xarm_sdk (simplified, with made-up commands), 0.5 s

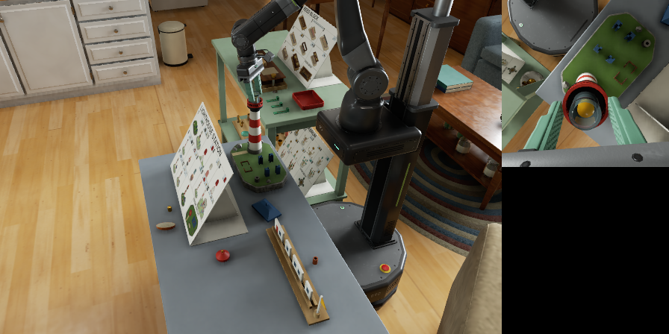R 406 -160 1023, -14 14 -98, 71 71 0, 49. Base. Camera 814 1058 1739, -24 -74 -63, -95 31 -1
arm.set_servo_cartesian([405.7, -160.0, 1022.8, 179.8, -11.3, 135.0])
arm.set_gripper_position(382)
base.move(0.0, 0.0, 0.0)

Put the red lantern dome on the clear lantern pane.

arm.set_servo_cartesian([414.0, -132.9, 1091.2, 179.8, -11.2, 135.1])
base.move(0.0, 0.2, 0.0)
